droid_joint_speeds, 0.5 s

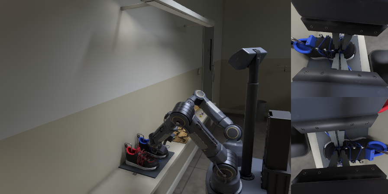R joints 3 50 54 99 -75 68 -12, 489 13 84, 34 5 -94, 94 0 34, 12. L joints 6 31 11 109 38 29 -130, 494 51 72, 25 -68 -69, -94 0 -34, 4. Torso joints 470. Base. Camera -37 1133 719, 48 -85 -23, -87 -48 -4

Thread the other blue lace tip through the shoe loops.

[-0.01, 0.00, -0.01, 0.00, -0.01, 0.01, 0.01, 1.00, 0.00, 0.00, 0.00, 0.00, 0.00, 0.00, 0.00, 1.00, 0.000, 0.000, 0.000, 0.000]
